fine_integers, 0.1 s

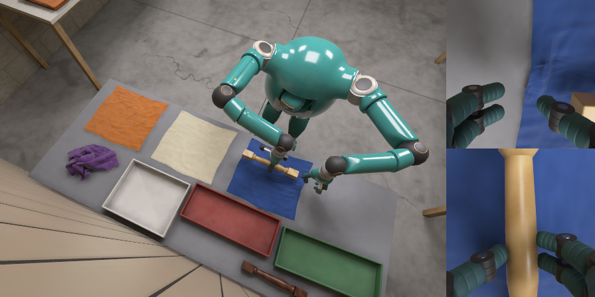R 455 4 72, 0 -1 -100, -100 0 0, 24, tips 0 -19 144, 12 21 146, -12 22 147. L 478 202 94, 0 0 -100, -1 -100 0, 30, tips 0 24 146, 12 -23 147, -12 -23 147. Base. Camera 922 -72 1116, -39 -15 -91, -40 92 2
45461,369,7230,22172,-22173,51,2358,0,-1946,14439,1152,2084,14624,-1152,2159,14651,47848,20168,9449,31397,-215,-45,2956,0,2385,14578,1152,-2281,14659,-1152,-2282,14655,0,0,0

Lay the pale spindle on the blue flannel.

45975,1567,6630,22178,-22181,62,860,0,-613,13930,1152,1014,14249,-1152,960,14302,47842,20178,9441,31394,-217,-46,3009,0,2424,14573,1151,-2245,14651,-1152,-2321,14649,4,7,0
